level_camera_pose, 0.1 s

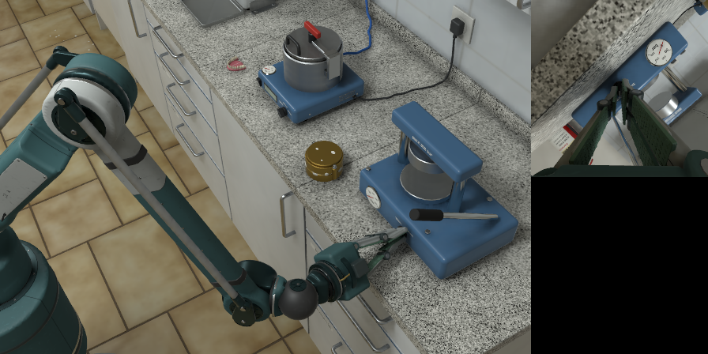R 216 1216 897, 75 20 63, -34 -70 62, 9. Camera 2174, -5 74 67, 100 7 0
R554804474575520563466430562009

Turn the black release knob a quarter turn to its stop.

R554804475576521562464435567000
